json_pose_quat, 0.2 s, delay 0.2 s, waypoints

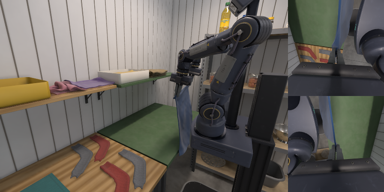R 266 -99 405, 16 0 -99, 99 1 16, 3. L 262 140 375, 16 0 -99, -99 0 -16, 5. Base. Camera -36 909 585, 55 -79 -27, -82 -58 1
{"right": {"position": [0.266, -0.099, 0.405], "rotation": [0.057, 0.702, 0.707, 0.060], "gripper": 0.003}, "left": {"position": [0.262, 0.140, 0.375], "rotation": [0.058, -0.706, 0.703, -0.056], "gripper": 0.005}, "base": [0.000, 0.000, 0.000]}

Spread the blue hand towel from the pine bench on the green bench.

{"right": {"position": [0.347, -0.098, 0.370], "rotation": [0.115, 0.695, 0.700, 0.113]}, "left": {"position": [0.338, 0.141, 0.340], "rotation": [0.114, -0.699, 0.697, -0.111], "gripper": 0.000}}
